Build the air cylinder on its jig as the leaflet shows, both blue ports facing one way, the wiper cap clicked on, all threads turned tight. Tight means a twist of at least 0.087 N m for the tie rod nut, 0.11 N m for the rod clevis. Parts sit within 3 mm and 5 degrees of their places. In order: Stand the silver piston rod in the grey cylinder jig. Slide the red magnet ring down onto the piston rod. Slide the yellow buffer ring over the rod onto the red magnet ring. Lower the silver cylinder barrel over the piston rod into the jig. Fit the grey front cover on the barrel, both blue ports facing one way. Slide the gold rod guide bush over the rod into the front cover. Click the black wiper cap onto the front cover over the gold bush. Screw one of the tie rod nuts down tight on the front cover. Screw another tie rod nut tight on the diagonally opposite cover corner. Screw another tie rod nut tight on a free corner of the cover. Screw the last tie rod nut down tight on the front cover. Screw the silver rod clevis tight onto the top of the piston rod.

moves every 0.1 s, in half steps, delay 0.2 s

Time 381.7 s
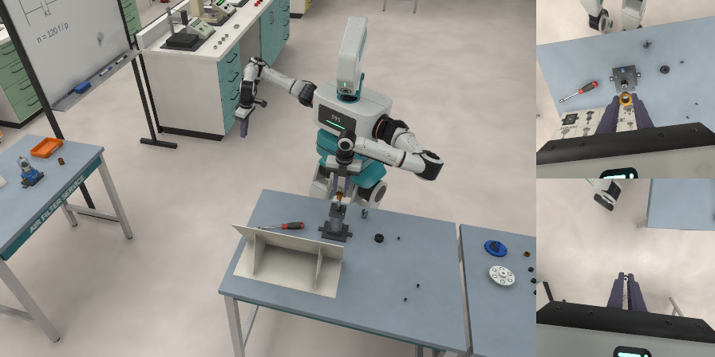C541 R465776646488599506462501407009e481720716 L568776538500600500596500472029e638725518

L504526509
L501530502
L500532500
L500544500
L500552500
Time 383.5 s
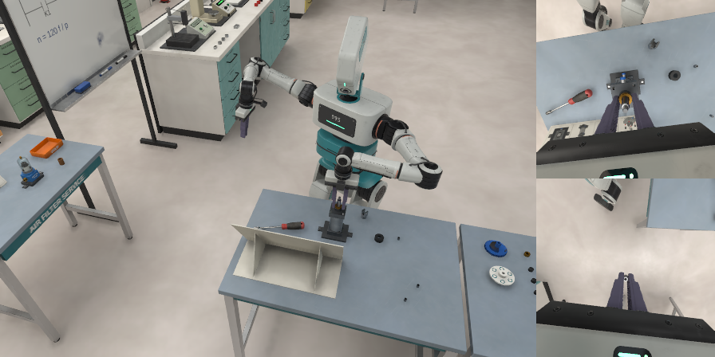C541 R465776646488599506462500407009e481720716 L569797541500600500596500472029e640734517

hold
hold
L500488500
L500468500
L500442500e497470503
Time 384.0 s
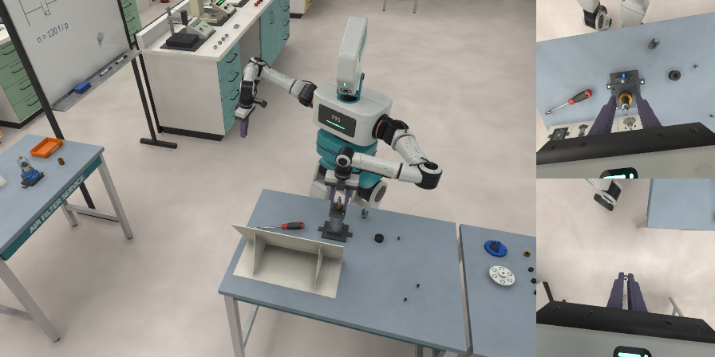C541 R465776646488599506462500407009e481720716 L569798541500600500596500472044e640735517

L500416500e495460505
L513416497500494500500e509466506
L532440493500488500500
L559476485500480498519
L587512477500472498500
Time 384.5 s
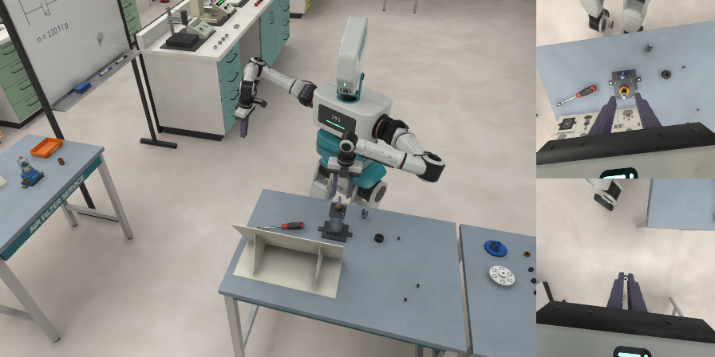C541 R465776646488599506462500407009e481720716 L571779541499600500597501475044e641727518

L602542474500470500500
L604564475500470500500
L596580477500472498500
L587590479500474498500
L578598481500476498500
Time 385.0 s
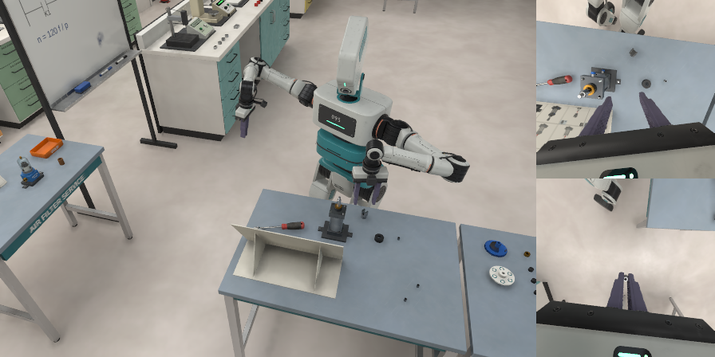C541 R465776646488599505462500407009e481720716 L596788534499600500600501501063e666734525

L568606483500480500500
L552604487498484500500
L533596491498488500500
L515576495500492500500
L507550497500496500500
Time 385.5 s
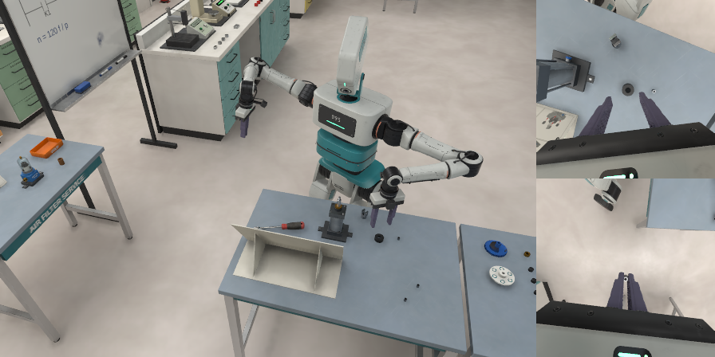C541 R465776646488599505462500407009e481720716 L614816530500600500598500521063e688741540

L502528499
L500516500
L500508500
L500504500
hold
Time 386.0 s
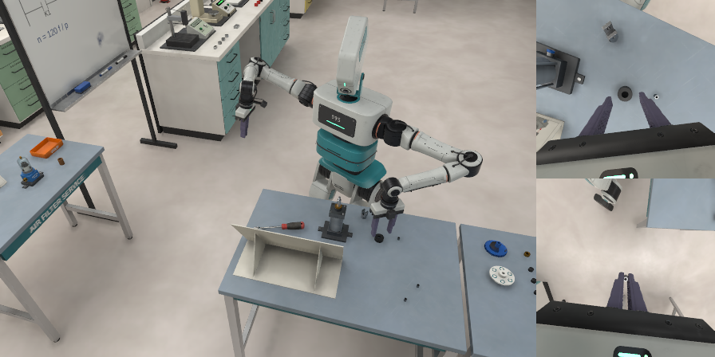C541 R465776646488599506462500407009e481720716 L616827529500600500597500523063e688741541

hold
hold
L497522503
L495544503
L498544501
L500532500500500500460
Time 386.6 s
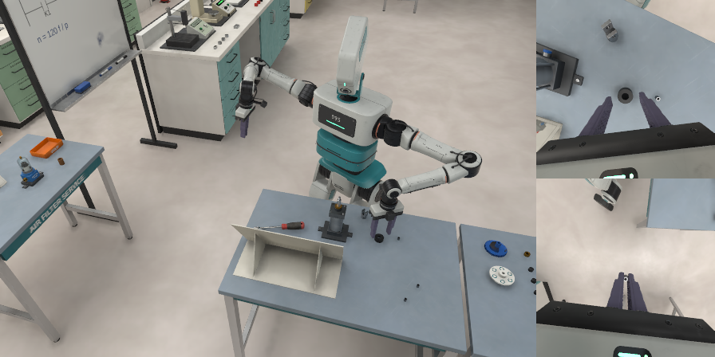C541 R465776646488599506462500407009e481720716 L615831530500600500597500523063e687742540

L500518500500500500460
L500510500498500500460
hold
L500502500500500500460
L500500500500500500462
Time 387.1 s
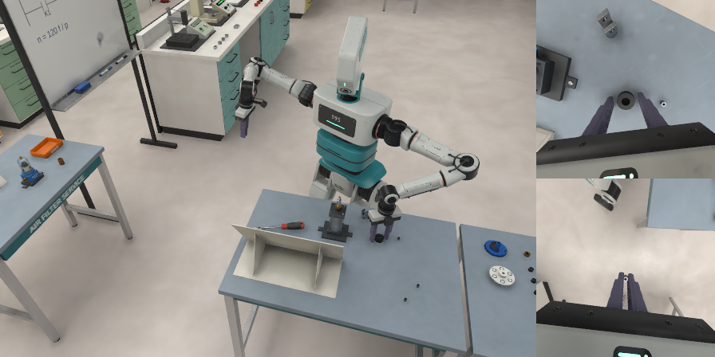C541 R465776646488599506462500407009e481720716 L615838530500600500597500523046e685743537

hold
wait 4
L500478500
L498452500
L491422502502504500500
L483398502502508500500
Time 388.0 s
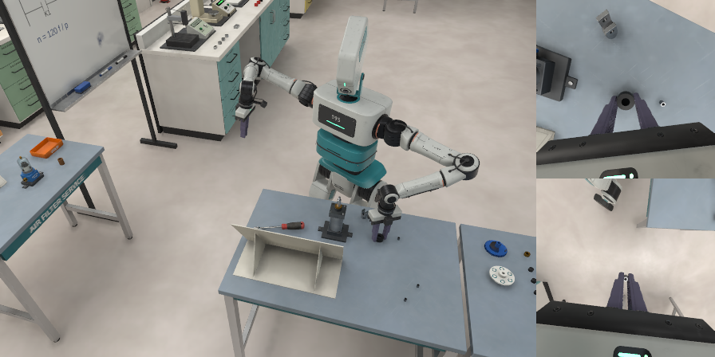C541 R465776646488599506462501407009e481720716 L615836530500600500597500523037e685742538

L468386505500512500500
L451386509500516498500
L434394511500520498500
Re500502500 L424400511500522500500e418474438
L415404513502524500500
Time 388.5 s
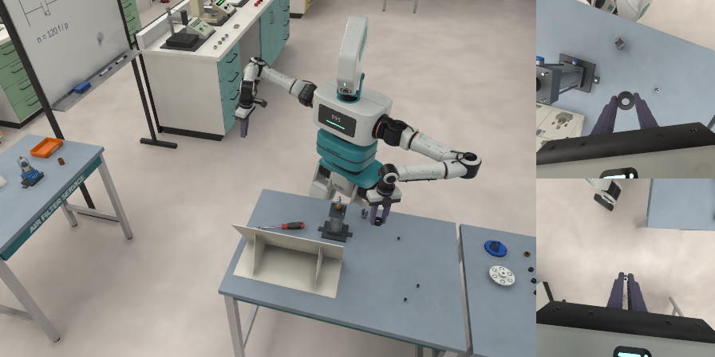C541 R465776646487599506462500407009e481720716 L608808531500600500599500514037e683741536

L407406513500526500500
L402420516500530500500
L399432518500530500500
L408454516500528500500e398460481
L423480513500524500500
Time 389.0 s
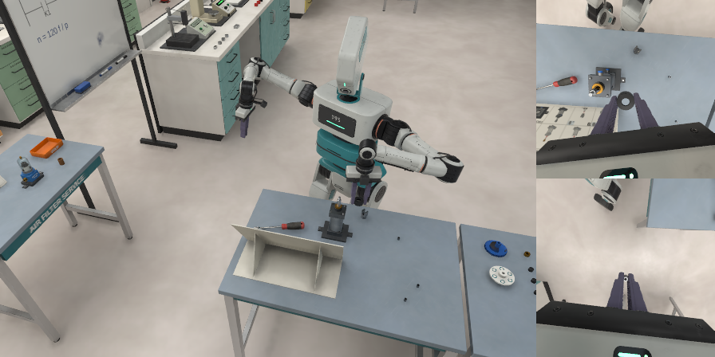C541 R465776646487599506462501407009e481720716 L584783535500600500600500490037e656731521

L454504506501516502500
L483520502
L496520499500502502500
L500512500
L500506500
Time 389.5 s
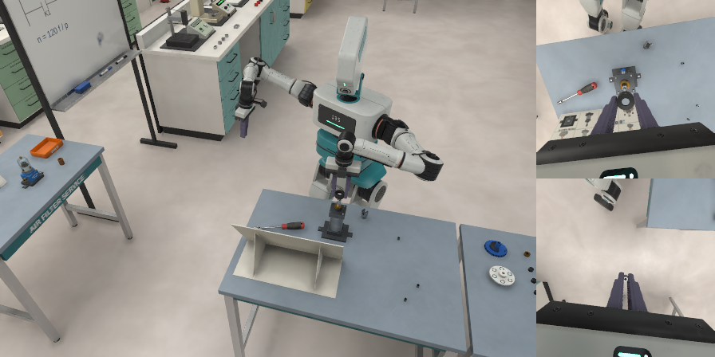C541 R465776646488599506462500407009e481720716 L568779538500600500596500472037e639726518

hold
hold
hold
L503504515
L508508527
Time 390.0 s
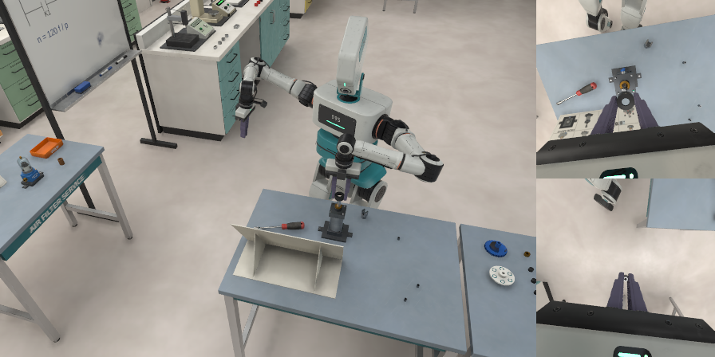C541 R465776646488599506462500407009e481720716 L568780537500600500596500472037e639727518

L507514522
L502522511
L500528502
L500530500
L500536500
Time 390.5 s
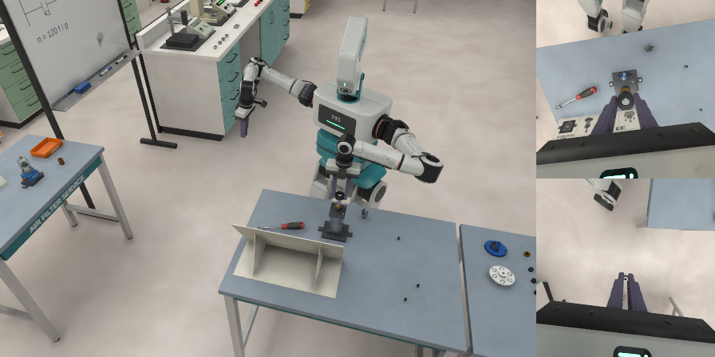C541 R465776646488599506462500407009e481720716 L569784542500600500596500472037e639728518

L500542500
L500542500
L500538500
L500528500
L500522500
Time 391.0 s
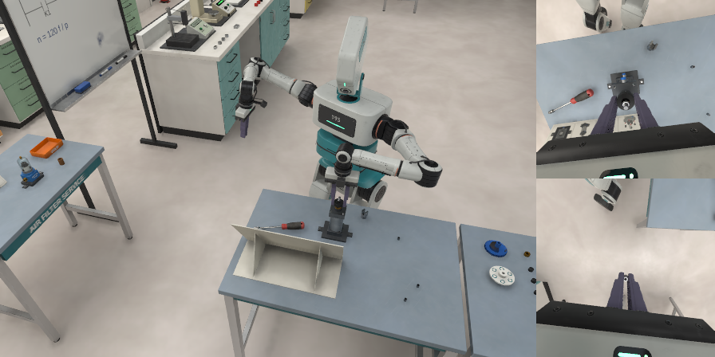C541 R465776646488599506462500407009e481720716 L569795542500600500596500472037e639733517

L500518500
L500516500
L500518500
L500524500e500504500
L500526500e500504500
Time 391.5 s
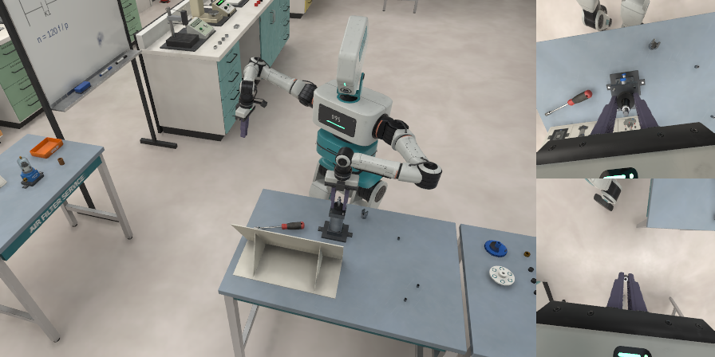C541 R465776646487599505462500407009e481720716 L569799542500600500596500472037e640735517

L500528500e500506500
R499500498
hold
hold
hold
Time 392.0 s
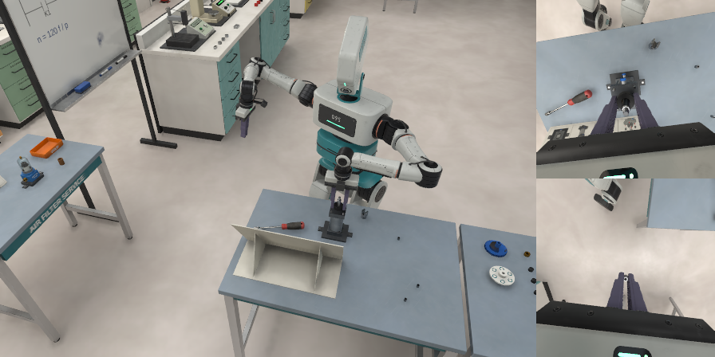C541 R465776646487599505462500407009e481720716 L569799542500600499596500472037e640734517

L500520500
L500512500
R499500496 L500506500
L500500500
L500498500
L500496500
hold
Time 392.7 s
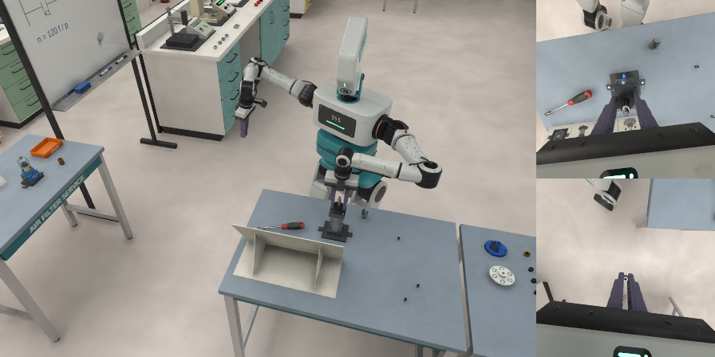C541 R465776646488599506462500407009e481720716 L569799542500600500596500472037e640734517

hold
hold
L500498500500500500515
hold
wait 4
L500490500
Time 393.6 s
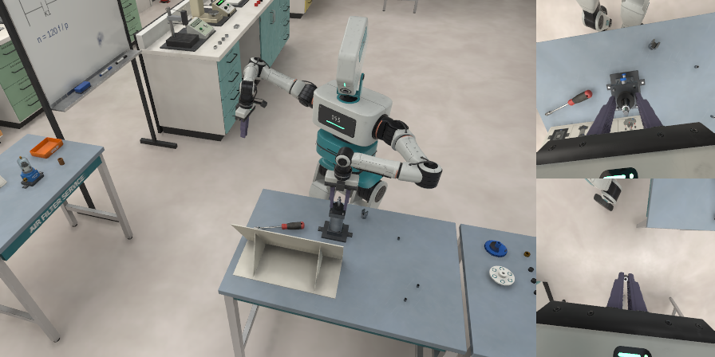C541 R465776646488599506462500407009e481720716 L569798542500600500596500472052e640734517

L500472500
L500446500
L500420500
L506420491500490500500
L516442473500476500500
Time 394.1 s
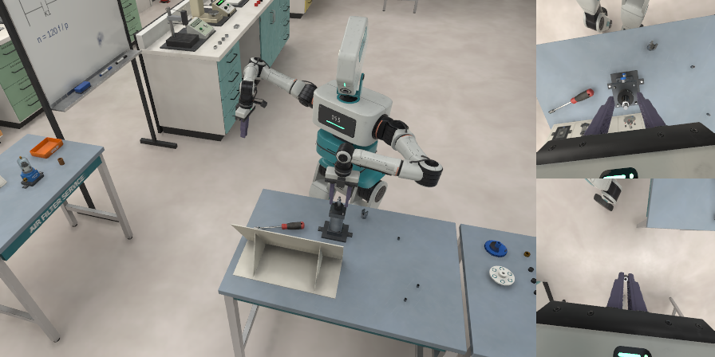C541 R465776646488599506462501407009e481720716 L569792542500600500596500472052e640731517

R500500500 L533472446500458500481
L550498417500444500500e565508511
L562518399500438500500e575518515
L565530396500438500500e570522518
L563540397500440498500
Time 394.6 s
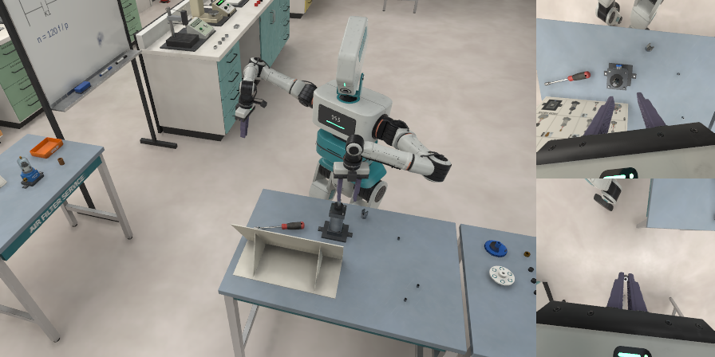C541 R465776646488599505462500407009e481720716 L576779530500600500600500502048e649728519

L561544397498442500500
L563548397498444500500
L562552399498444500500
L560554401498444500500
L557556402498446500500
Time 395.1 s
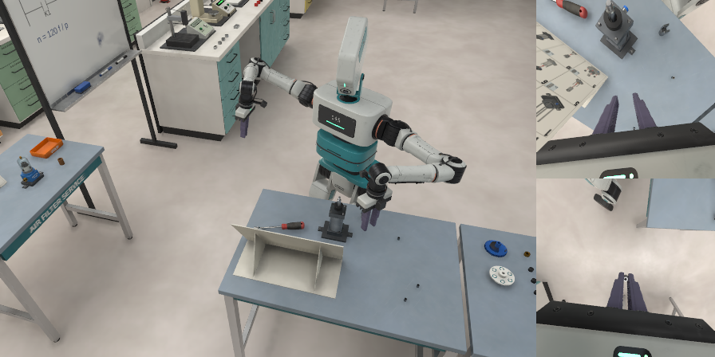C541 R465776646488599505462500407009e481720716 L594789501500600501583500556033e664735524

L557558402498446500500
L557562402498446500500
L555566404498446500500e479504491
L554568408498446500500
L548568417496448499500
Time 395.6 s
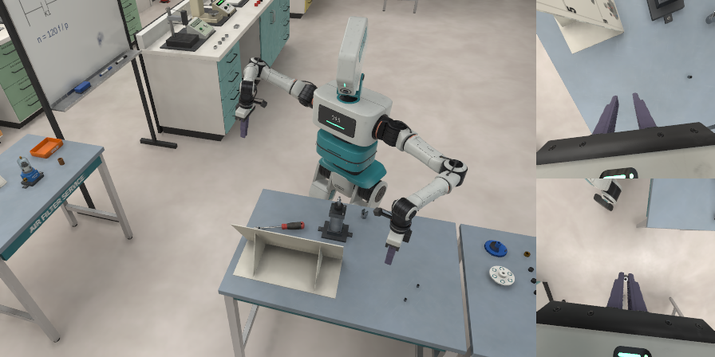C541 R465776646488599505462500407009e481720716 L610805474499600501543499590033e666739524

L538568433497454497500
L523558454498466500500
L509544478498482500500
L502530492496494499500
L497518497498498500500
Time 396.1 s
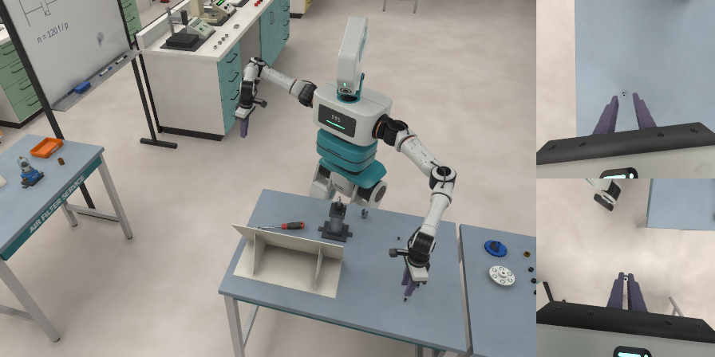C541 R465776646488599506462500407009e481720716 L622823455500600501499499600033e656743520

L498508500
L498504500
hold
hold
hold
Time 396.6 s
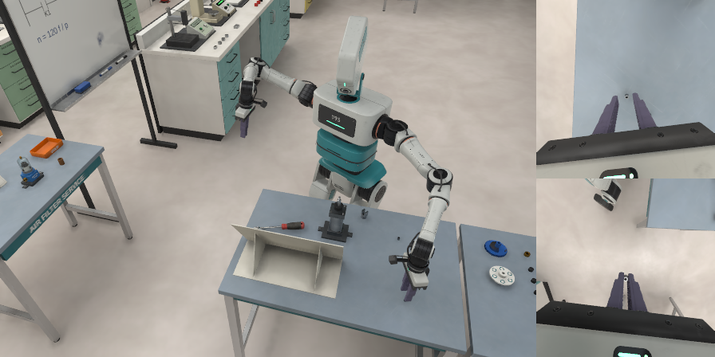C541 R465776646488599506462500407009e481720716 L623828453500600500495500600033e654745520

L500524502500504500500
L501546504500506500500
L501544502
L502530500498502500466
L500518502
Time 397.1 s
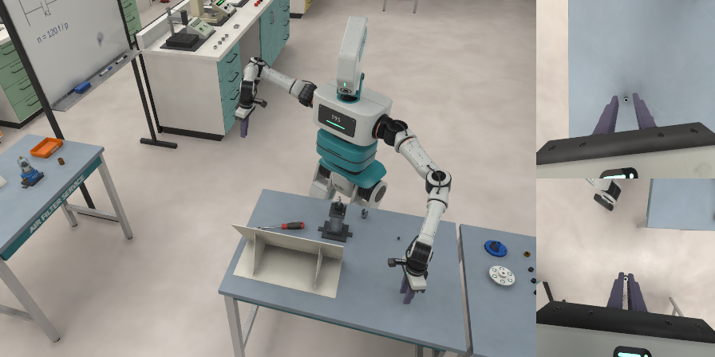C541 R465776646488599506462500407009e481720716 L623834454500600501498499600033e654747520

L500510502
L500506500
hold
hold
hold
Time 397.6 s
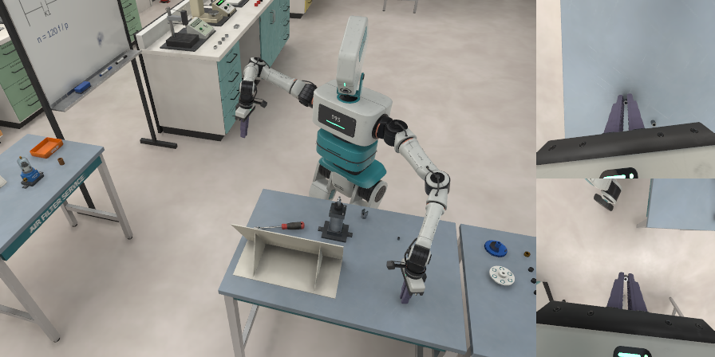C541 R465776646488599506462500407009e481720716 L623838454500600500499500600009e653749520

hold
L500484500
L495462503502496500500
L482444523502486500500
L465436545500476500500
L452434565500470500500
L443436579502468500500
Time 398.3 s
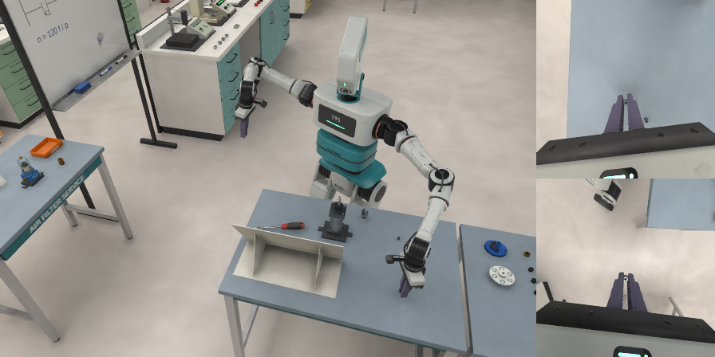C541 R465776646488599506462501407009e481720716 L620829458500600500491500600009e656746520

L438440584502468500500
L435442586502468500500
Re500500500 L435446586504468501500e498482500
L433448587504468501500
L432450589502468500500
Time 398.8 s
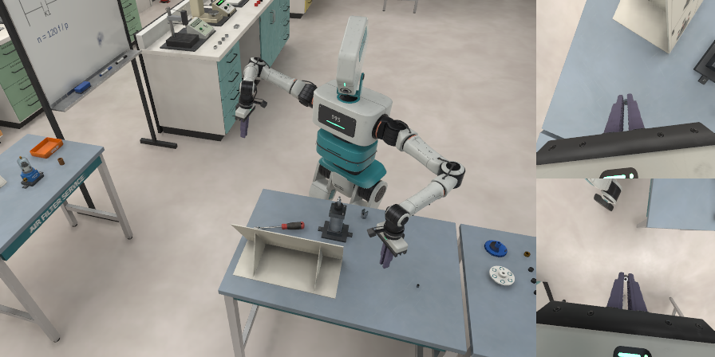C541 R465776646488599506462501407009e481720716 L603811479500600498462501592009e665740524

L432452589502468500500
L430452589502468500500
L430456591504468499500
L430458591502468500500e448476484
L429460593502466500500e438468486
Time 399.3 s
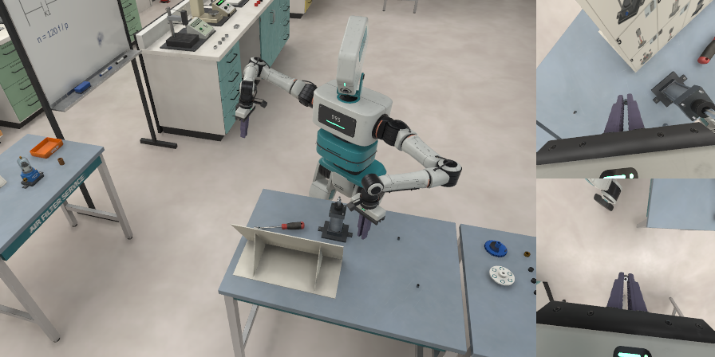C541 R465776646488599506462501407009e481720716 L585798504500600499435501576009e659736521

L431464593502464500500
L432472589502464500500
L441484577502468500500
L453498561502472500500
L473510537501482502500
